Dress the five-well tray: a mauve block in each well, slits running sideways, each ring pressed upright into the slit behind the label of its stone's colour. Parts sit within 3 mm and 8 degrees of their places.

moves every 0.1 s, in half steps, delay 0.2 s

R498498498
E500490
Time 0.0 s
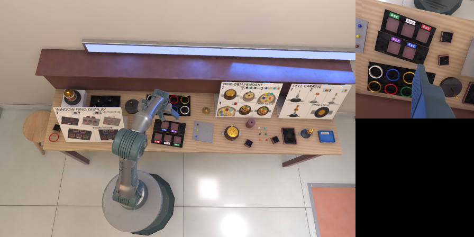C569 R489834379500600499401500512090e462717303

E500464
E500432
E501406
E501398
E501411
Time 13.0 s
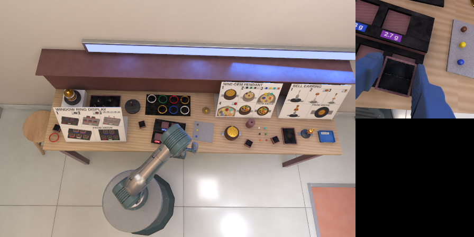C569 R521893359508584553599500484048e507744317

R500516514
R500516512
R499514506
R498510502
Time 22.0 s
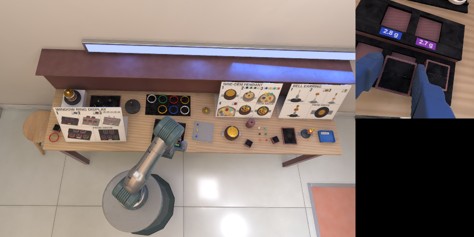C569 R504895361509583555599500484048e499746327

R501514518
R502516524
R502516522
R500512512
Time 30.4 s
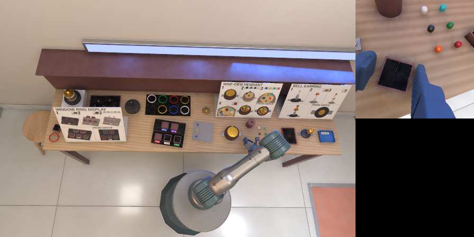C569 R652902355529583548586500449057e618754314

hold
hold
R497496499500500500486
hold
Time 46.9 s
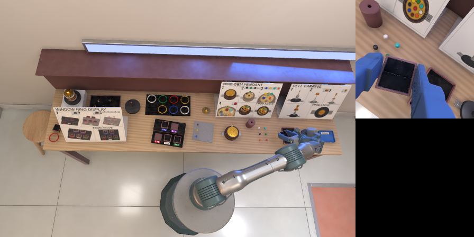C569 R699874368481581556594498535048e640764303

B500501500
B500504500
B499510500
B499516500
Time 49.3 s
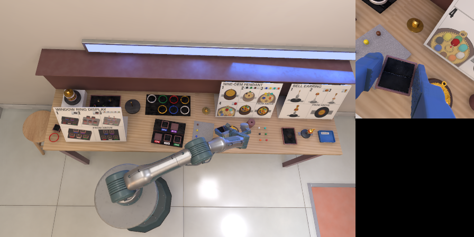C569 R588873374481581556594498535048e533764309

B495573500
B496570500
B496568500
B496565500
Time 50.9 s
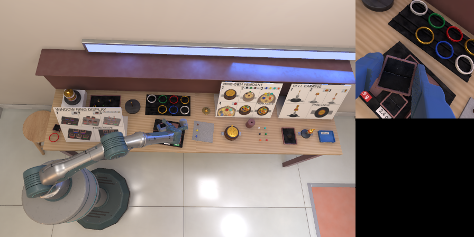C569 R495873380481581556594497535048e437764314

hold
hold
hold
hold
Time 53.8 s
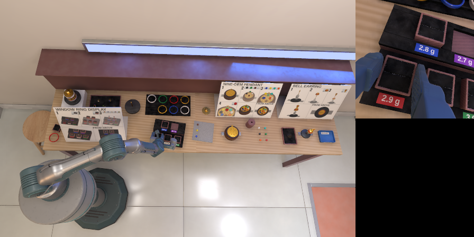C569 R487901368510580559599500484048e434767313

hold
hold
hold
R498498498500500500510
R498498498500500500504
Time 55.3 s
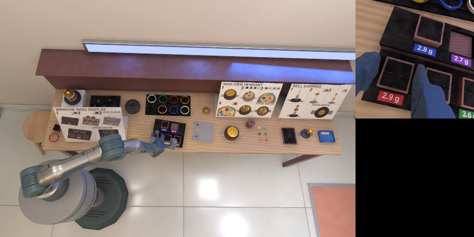C569 R487898367510581558599500484052e433764312

R439424502492486503500
R426422505491484505500
R420420505489482505500
R420420505488480505500
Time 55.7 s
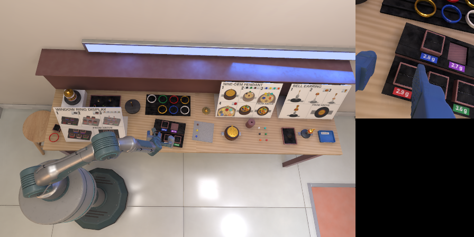C569 R480884367505582557599501490057e428751311

R420420505488480503500
R418420504488480500500
R418422504488480498500
R416424505488478498500
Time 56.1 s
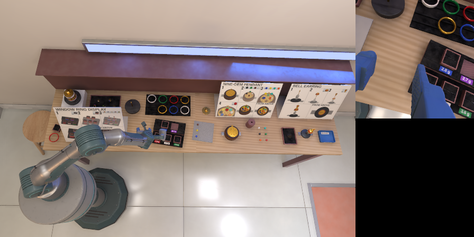C569 R464868368496587550600503502057e416733313

R409432505486476499500
R405442504486476498500
R398456505484474497500
R392468506484472499500
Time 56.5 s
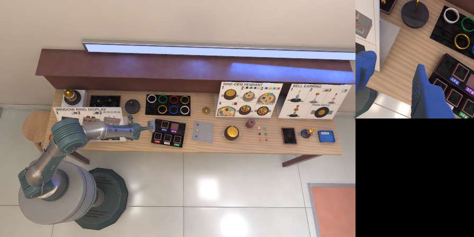C569 R447852369492591541598501517057e401718313

R389480506482470499500
R387490506481468500500
R386496506481468499500
R388498505481466498500
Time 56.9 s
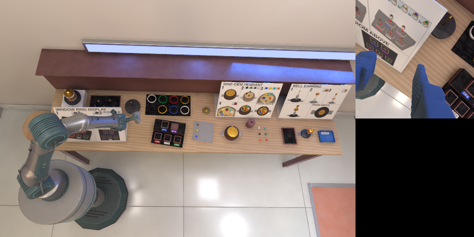C569 R425845371487595527593502536057e386709314

R390498504484464496500
R389498504485462494500
R390498505486462493500
R391498505486460492500
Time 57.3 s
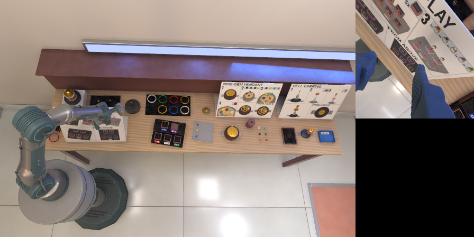C569 R402845372485598511581506558057e375706319

R393498504488458489500
R392498505491456487500
R393498506492456486500
R393502506493456486500
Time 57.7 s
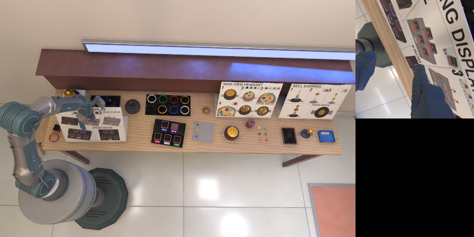C569 R379845374492600497561507579057e361704323

R395504508495454487500
R395508510496454486500
R397510508497456486500
R397514509499456486500
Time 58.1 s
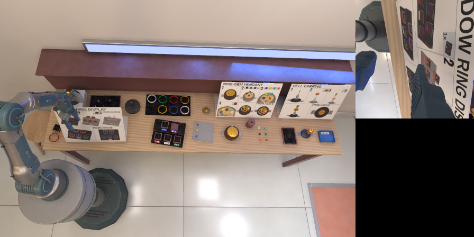C569 R356846376506599491533506594057e346704326

R398518511500456486500
R398520510501456486500
R398520509504458486500
R401518511507460487500
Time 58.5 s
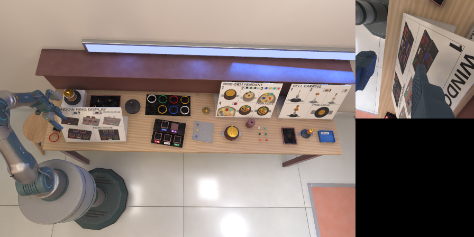C569 R334849378521598494500506600057e331707330

R415516508508466491500
R435512507505474495500
R467506505502486499500
R492500499
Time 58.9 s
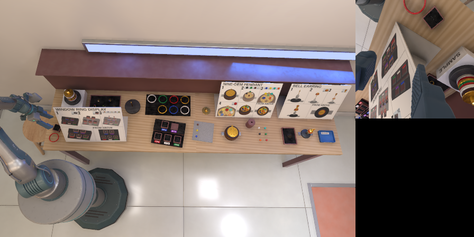C569 R313854381532595505472504596057e315711332

hold
R503496497502500501500
R501498498
hold
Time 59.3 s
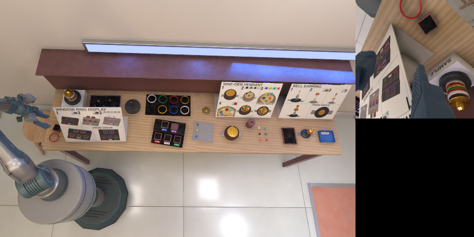C569 R308854382532594508466503594057e312712332

hold
hold
R505498498
R506498496
R505498498
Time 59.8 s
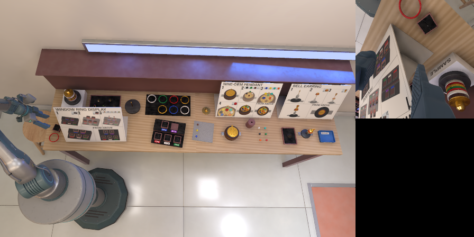C569 R308855382532594509466503594057e311712331

hold
hold
R501498496
R500504496496498505500
R492516493492494516500
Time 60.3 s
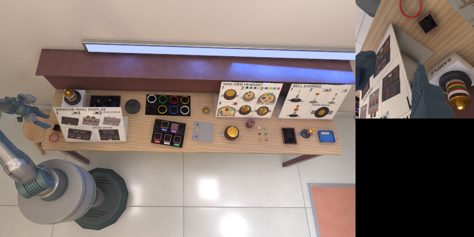C569 R309855382532594509466503594057e312712332

R486528491488490525500
R481538488489484534500
R475546487491480537500
R475548488497478534500
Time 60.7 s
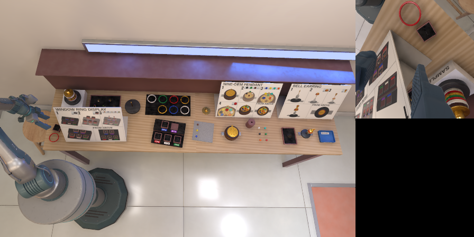C569 R307858381523597505462504592057e314713334

R478548491509478527500
R481548494526482519500
R481548493535486512500
R479546491536484507500
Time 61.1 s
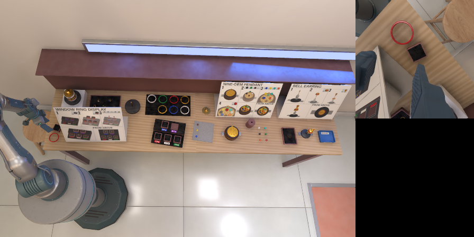C569 R301869379499600504448495585057e316717340

R480544494536478498500
R482542494529468484500
R488540493524462473500
R490538493519462466500
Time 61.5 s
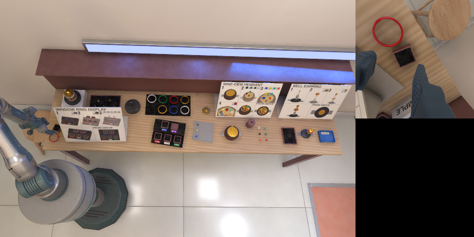C569 R297880378492595529438473573057e309724344

R492534491519462462500
R491532492517464460500
R493528493516468463500
R495522496512474468500
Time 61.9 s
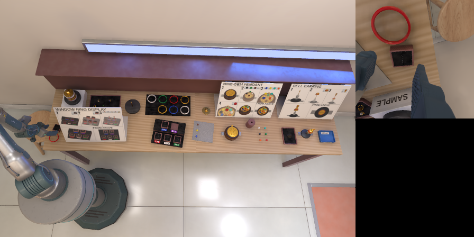C569 R294888377503591542415481548057e294735346

R498514496509480476500
R499504496504490488500
hold
hold
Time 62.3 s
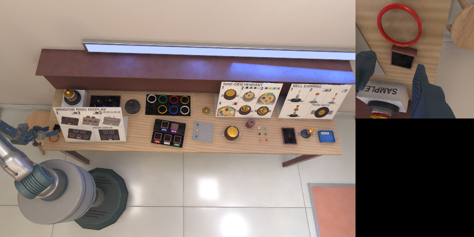C569 R293894376514584552404499529057e282744343

hold
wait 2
R500498500
hold
hold
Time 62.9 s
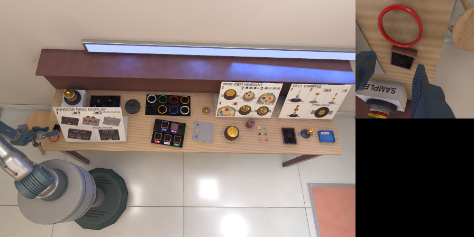C569 R292894376515584552404500528057e281744343

hold
R508512519
R511528538
R512536542
R510532533
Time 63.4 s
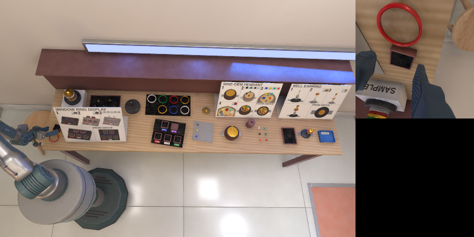C569 R293895378515584552404500528057e282745344

R508528521
R506524513
R504514505
hold
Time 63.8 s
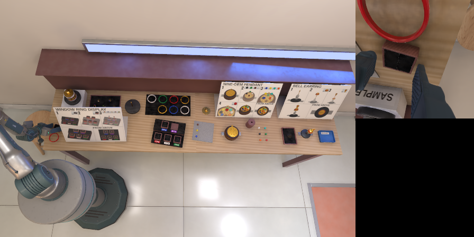C569 R295903385515584552404500528057e284753351

hold
R501496498500500500486
hold
hold
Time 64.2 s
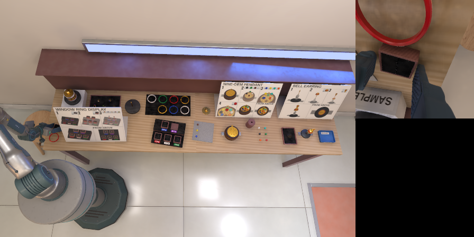C569 R295905386515584552404500528057e284755352

hold
hold
hold
R501480498502500499490
R501460498
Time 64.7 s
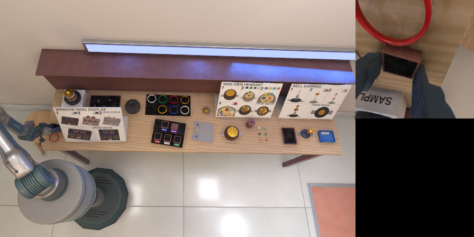C569 R295905386515584552404500528049e285755352

R501434498
R502414499504500499500
R502398499506498498500
R502390499508498498500
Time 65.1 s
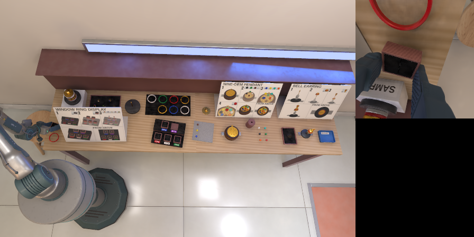C569 R295895386515583553404500528049e286748350

R502386499510498499500
R502386499513500501500
R502386499513500501500
R504386499513500502500
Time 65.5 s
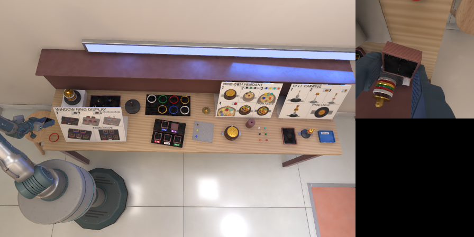C569 R295872387515580558403499526049e293728339

R511386501513502502500
R521390502513504502500
R549404501511510501500
R575422502508516497500
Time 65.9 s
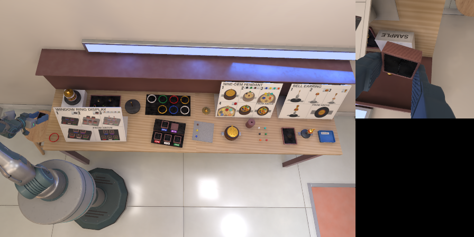C569 R296847387514574565404495526049e304711323

R597450502502522493500
R611474502497526493500
R616490501494528492500
R618496500494530492500
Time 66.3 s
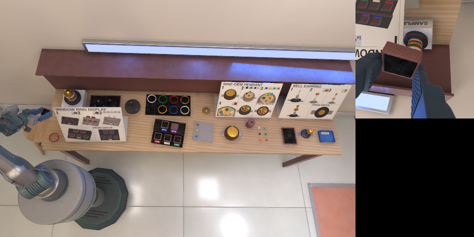C569 R312833388523572566407495537049e318701312

R619500498494530492500
R619500498493530492500
R619500498494532494500
R618500499495534496500
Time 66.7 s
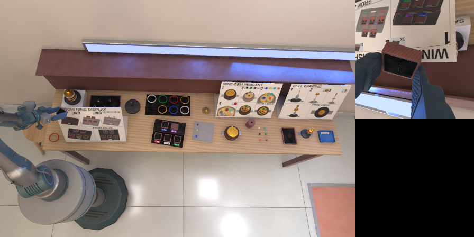C569 R337833388539574556417502556049e326699314

R617498499495534496500
R618498497495532497500
R616498498496532496500
R609500497497530497500
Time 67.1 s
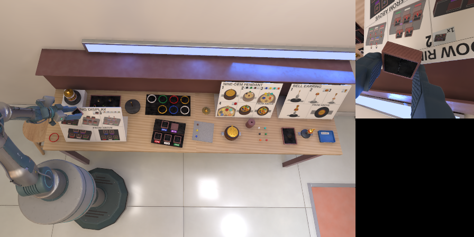C569 R362833389552575542432506573049e334700317

R568500498498520499500
R525498497
hold
hold
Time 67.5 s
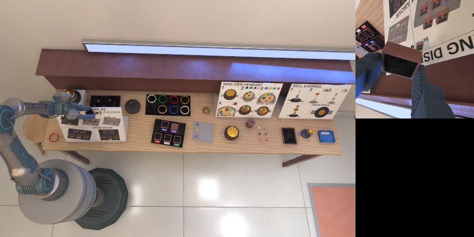C569 R380833389558575531446508584049e342701321

hold
hold
R500500500
hold
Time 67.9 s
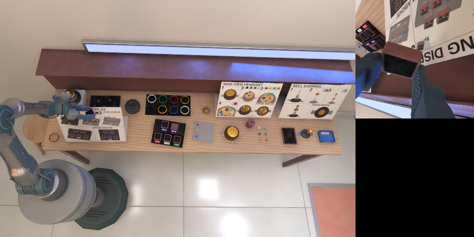C569 R380833388559575531446508584049e342701321

hold
hold
R547498498500512500500
R594498498497524500500
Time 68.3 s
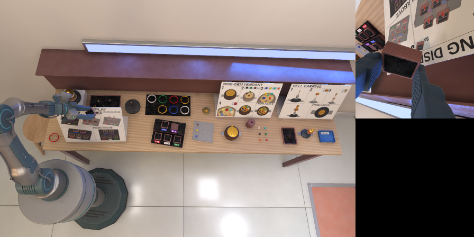C569 R380833389559575531446508584049e342701322

R618500500499530502500
R614498499500530500500
R611496498500528500500
R612494499502526501500
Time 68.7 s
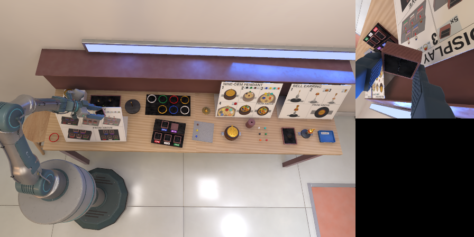C569 R399834389562576520460509591049e349703325

R611496500502524501500
R611496500503524499500
R611498499504522499500
R610500500504520501500
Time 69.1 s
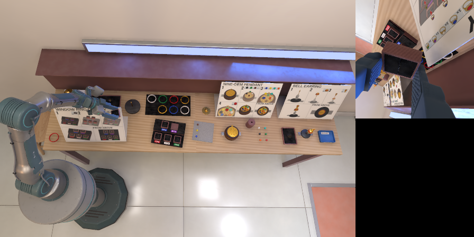C569 R423834389564577508478508597049e360707329

R610506501504518501500
R607516502504518501500
R603532502502516502500
R596546501500514504500
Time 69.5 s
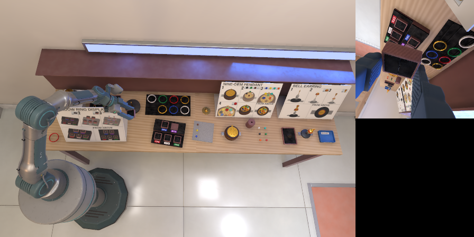C569 R447835389563578500493505600049e372713333

R588558502500512504500
R580568501500510506500
R576576501500510506500
R574578500500508506500
